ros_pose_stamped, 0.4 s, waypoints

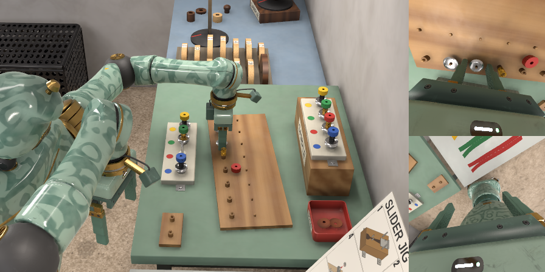R 348 32 231, 0 0 -100, 0 -100 0, 110. L 392 561 29, -1 1 -100, 30 -95 -1, 42. Base. Camera 746 -656 1014, -25 75 -61, 95 32 1
right_pose: {position: {x: 0.3480, y: 0.0320, z: 0.2312}, orientation: {x: 1.000, y: 0.000, z: 0.000, w: 0.000}}
right_gripper: {position: 0.1100}
left_pose: {position: {x: 0.3917, y: 0.5615, z: 0.0289}, orientation: {x: -0.989, y: -0.150, z: 0.003, w: 0.004}}
left_gripper: {position: 0.0425}
base: {forward: 0.0000, left: 0.0000, turn_left: 0.000}

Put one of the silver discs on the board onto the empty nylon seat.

left_pose: {position: {x: 0.3910, y: 0.5612, z: 0.0327}, orientation: {x: -0.989, y: -0.151, z: 0.003, w: 0.004}}
left_gripper: {position: 0.0145}
base: {forward: 0.0002, left: 0.0000, turn_left: 0.000}
